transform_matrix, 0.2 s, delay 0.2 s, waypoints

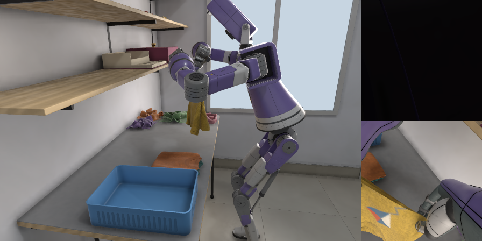R 360 -32 306, -16 -6 -98, 92 35 -18, 3, tips 14 41 122, 20 59 125, 4 59 125, -12 54 122. L 305 112 306, 1 0 -100, 94 35 0, 2, tips 18 -41 123, 20 -59 125, 4 -57 125, -12 -53 122. Base. Camera 218 1271 569, 15 -94 -32, -99 -15 -3
right matrix: -0.353 0.921 -0.164 0.360 0.936 0.347 -0.061 -0.032 0.001 -0.175 -0.985 0.306; gripper: 0.003; thumb: 0.014 0.041 0.122; index: 0.020 0.059 0.125; middle: 0.004 0.059 0.125; ring: -0.012 0.054 0.122
left matrix: -0.350 0.937 0.006 0.305 0.937 0.350 -0.001 0.112 -0.003 0.005 -1.000 0.306; gripper: 0.002; thumb: 0.018 -0.041 0.123; index: 0.020 -0.059 0.125; middle: 0.004 -0.057 0.125; ring: -0.012 -0.053 0.122
base: 0.000 0.000 0.000

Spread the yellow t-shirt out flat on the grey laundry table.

right matrix: -0.352 0.921 -0.165 0.361 0.936 0.347 -0.062 -0.032 0.000 -0.176 -0.984 0.306; gripper: 0.000; thumb: 0.017 0.055 0.117; index: 0.020 0.047 0.121; middle: 0.004 0.054 0.123; ring: -0.012 0.055 0.122
left matrix: -0.350 0.937 0.005 0.305 0.937 0.350 -0.002 0.112 -0.004 0.004 -1.000 0.306; gripper: 0.000; thumb: 0.017 -0.058 0.116; index: 0.020 -0.046 0.120; middle: 0.004 -0.055 0.123; ring: -0.013 -0.053 0.122
base: -0.007 0.031 -0.032
